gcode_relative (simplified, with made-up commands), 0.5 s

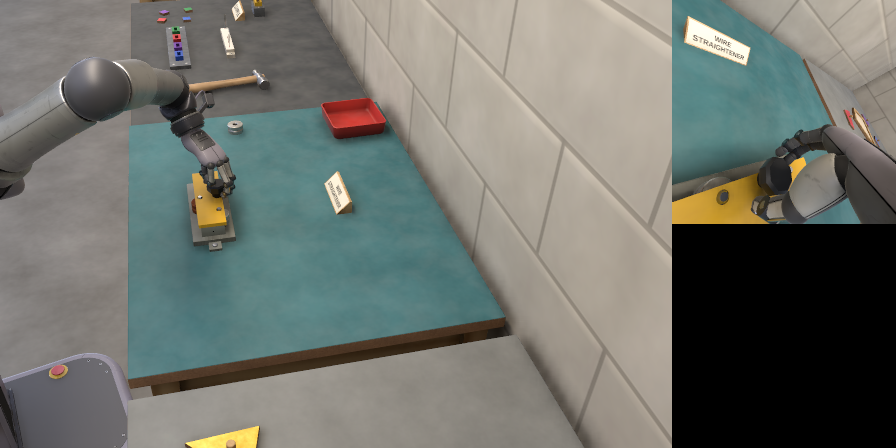R 458 -169 66, 0 1 -100, 34 -94 -1, 47, tips 12 9 104, 20 69 105, 5 69 105, -8 34 55. Base. Camera 137 -1276 830, 37 70 -60, 89 -46 1

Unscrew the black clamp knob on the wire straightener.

G91 G1 X-0.3 Y-0.1 Z0.5 A-0.2 B0.1 C-61.8 S46.9
